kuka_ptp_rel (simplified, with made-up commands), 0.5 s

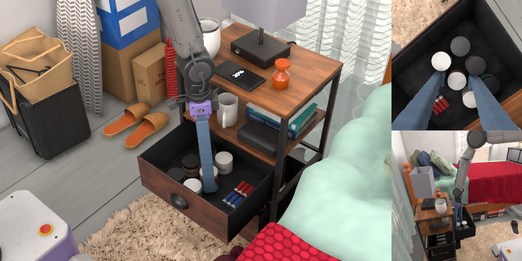R joints 34 88 79 -1 11 13, 642 -407 42, 4 -5 -100, 71 70 0, 73. Torso joints 204. Camera -78 -1045 1102, 54 51 -67, 66 -75 -4

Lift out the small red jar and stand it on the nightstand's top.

PTP_REL {A1 0.21, A2 0.02, A3 -0.04, A4 2.27, A5 0.05, A6 -2.40}
GRIP(31.7)
